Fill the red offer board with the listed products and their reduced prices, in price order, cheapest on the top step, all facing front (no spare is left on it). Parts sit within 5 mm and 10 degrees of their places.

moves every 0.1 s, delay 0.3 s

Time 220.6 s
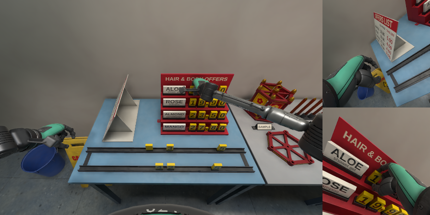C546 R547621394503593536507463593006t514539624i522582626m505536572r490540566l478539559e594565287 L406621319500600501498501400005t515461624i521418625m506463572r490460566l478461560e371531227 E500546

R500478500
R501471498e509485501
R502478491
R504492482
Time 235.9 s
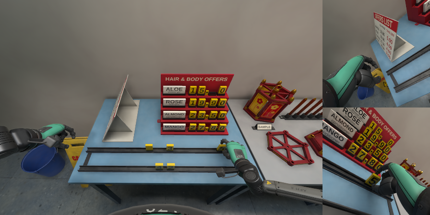C546 R579658326505590543508457590006t514538624i521581625m505536572r490540566l478539559e621563246 L406621319500600501498501400005t515461624i521418625m506463572r490460566l478461560e371531228 E500546

Rt503516494i500496501
Rt503517493
Rt504517493
Rt504515492i500495500
Rt503512493i500494500
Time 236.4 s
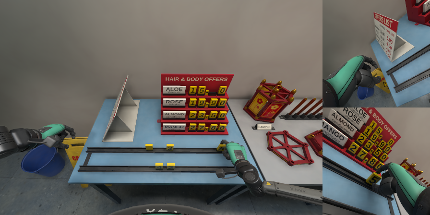C546 R579658325505590543509457590000t516549620i521579626m505536572r490540566l478539559e620564246 L406621319500600501498501400005t515461624i521418625m506463572r490460566l478461560e371531228 E500546

Rt503515490
Rt503515489
Ri500493499
Rt502513491
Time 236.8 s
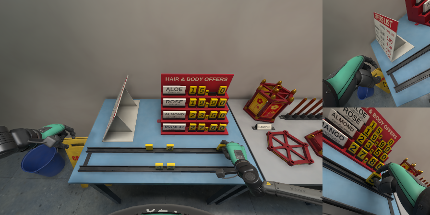C546 R579658325505590543509457590000t519556617i522578626m505536572r490540566l478539559e620564246 L406621319500600501498501400005t515461624i521418625m506463572r490460566l478461560e371531228 E500546

Rt501511492
hold
hold
R500498499
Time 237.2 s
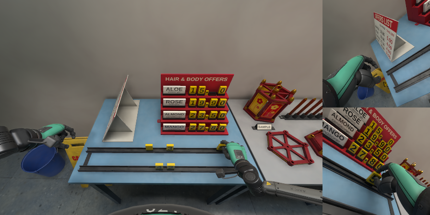C546 R579658325505590543509457590000t519559615i522579626m505536572r490540566l478539559e620564246 L406621319500600501498501400005t515461624i521418625m506463572r490460566l478461560e371531228 E500546

R500495499
R500488499
R500479502
R499469515
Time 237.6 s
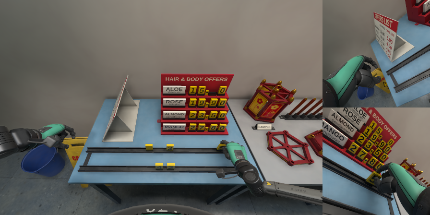C546 R579658325505590543509457590000t519559615i522579626m505536572r490540566l478539559e620564246 L406621319500600501498501400005t515461624i521418625m506463572r490460566l478461560e371531228 E500546

R498463530
R498462541499500501500
R498464545498500501500
R498465547e498494517
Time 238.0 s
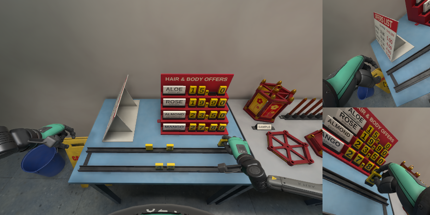C546 R579646331506590543509457590000t519559615i522579626m505536572r490540566l478539559e623558246 L406621319500600501498501400005t515461624i521418625m506463572r490460566l478461560e371531228 E500546

R497466547499500500500
R497466546499500500500
R498466546499500500500
R498465546499500500500
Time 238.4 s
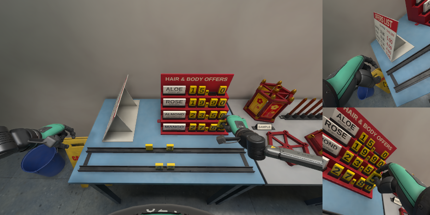C546 R578633348505591541509459591000t519559615i522579626m505536572r490540566l478539559e623556250 L406621319500600501498501400005t515461624i521418625m506463572r490460566l478461560e371531228 E500546

R498466547499500500500
R498469548499500500500
R498474548499500501500e484496532
R498487546
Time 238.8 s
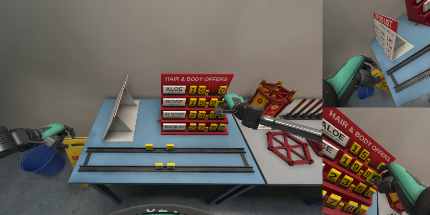C546 R577618370505592539509461592000t519559615i522579626m505536572r490540566l478539559e619555262 L406621319500600501498501400005t515461624i521418625m506463572r490460566l478461560e371531228 E500546

R499500540500500500500
R500507524
R501504510
hold
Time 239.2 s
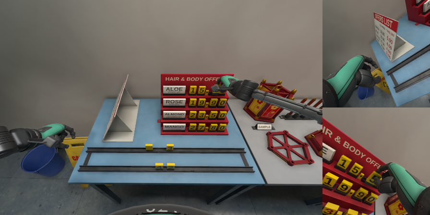C546 R576611387503593538509462592000t519559615i522579626m505536572r490540566l478539559e613555272 L406621319500600501498501400005t515461624i521418625m506463572r490460566l478461560e371531227 E500546

hold
hold
hold
hold
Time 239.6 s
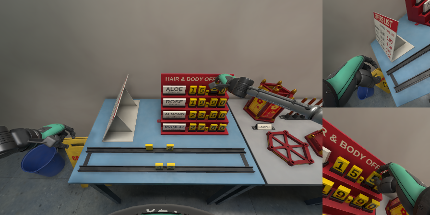C546 R576613392504593538509462592000t519559615i522579626m505536572r490540566l478539559e609556277 L406621319500600501498501400005t515461624i521418625m506463572r490460566l478461560e371531228 E500546

hold
R500500504
R501501508
R500505507
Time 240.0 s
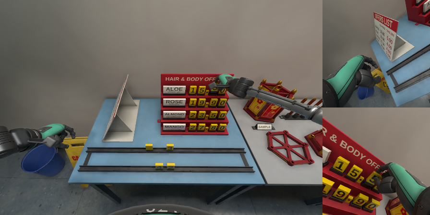C546 R576613391504593538509462592000t519559615i522579626m505536572r490540566l478539559e609557276 L406621319500600501498501400005t515461624i521418625m506463572r490460566l478461560e371531227 E500546

R500508503
R499510501
R501508500
R501509499501500500500
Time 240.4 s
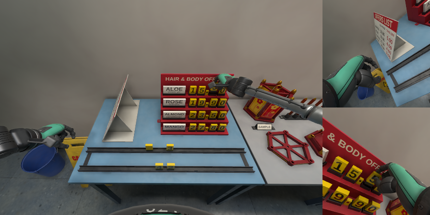C546 R577614394504593538509462592000t519559615i522579626m505536572r490540566l478539559e608557278 L406621319500600501498501400005t515461624i521418625m506463572r490460566l478461560e371531227 E500546

R501509498503500501500
R500508498503500501500
R500505499502500500500
R500502499501500500500
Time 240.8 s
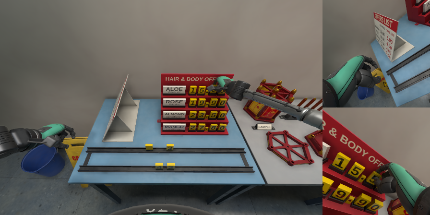C546 R577619394503592539509461591000t519559615i522579626m505536572r490540566l478539559e607560278 L406621319500600501498501400005t515461624i521418625m506463572r490460566l478461560e371531228 E500546

hold
hold
hold
Rt495484508i500502500
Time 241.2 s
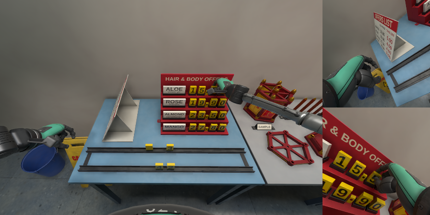C546 R577620394503591541510459590000t519559614i522579626m505536572r490540566l478539559e607561277 L406621319500600501498501400005t515461624i521418625m506463572r490460566l478461560e371531228 E500546

Ri500504500
Rt496483507i500504500
R500500501t496486505i500502500
Rt498493502i499499499
Rt499497501
